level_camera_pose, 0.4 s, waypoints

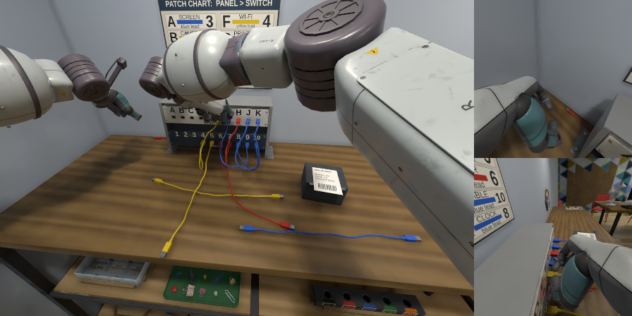R -65 284 669, 16 84 52, 97 -2 -26, 1, tips 20 42 133, 27 71 137, 9 56 79. L -387 273 685, 33 83 45, 81 0 -58, 14, tips 24 -34 133, 26 -82 135, 9 -54 93. Base. Head -5 34. Camera 460, 0 56 83, 100 0 0
R484571417516584552597498474001t500500500i500500500m500500500 L403568421533583545581500442014t500500500i500500500m500500500 B500500500 E500500

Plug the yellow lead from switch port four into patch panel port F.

R484572419516584552597498474000t507521489i505478486 L403569422532583545581500442014t500500499i500499500
